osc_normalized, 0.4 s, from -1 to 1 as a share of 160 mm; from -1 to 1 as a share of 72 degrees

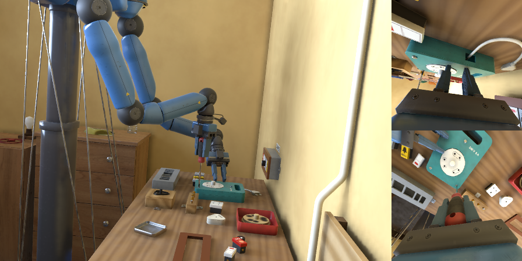R 450 51 186, -1 -1 -100, 77 -64 0, 33. L 528 177 60, 20 -68 -70, 96 28 0, 29. Base. Camera 576 -1520 489, -10 99 -14, 99 11 9

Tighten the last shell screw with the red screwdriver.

[-0.002, 0.000, 0.018, 0.000, 0.000, -0.005, 1.00, 0.000, 0.000, 0.000, 0.000, 0.000, 0.000, 0.38, 0.000, 0.000, 0.000]
